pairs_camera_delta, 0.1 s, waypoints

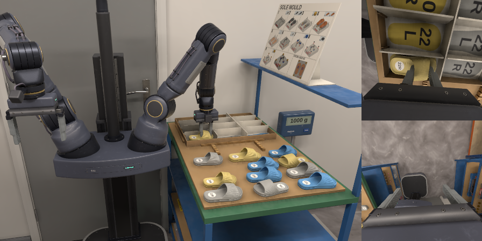R -388 47 808, 0 93 36, -98 7 -17, 110. L 124 65 1445, 2 93 37, 98 -10 19, 34. Base. Camera 642, 0 -93 -36

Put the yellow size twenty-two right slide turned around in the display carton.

R: position x=+0 y=+0 z=+0 rotation rx=-0.1 ry=+0.0 rz=+0.0 | L: position x=+0 y=+9 z=+3 rotation rx=+0.0 ry=+0.1 rz=-0.1 grip=+17 | base forward=+0 left=+0 turn_left=+0.0
